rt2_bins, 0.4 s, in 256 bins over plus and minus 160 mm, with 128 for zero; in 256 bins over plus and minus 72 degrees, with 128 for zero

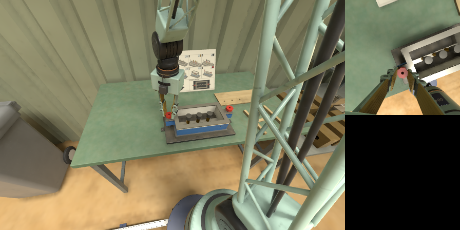R 519 124 147, 0 0 -100, -53 -85 0, 36. Base. Head -11 48. Camera 57 195 648, 66 -13 -74, -19 -98 0

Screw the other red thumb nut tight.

0 128 128 128 128 128 66 218 128 128 128 128 128
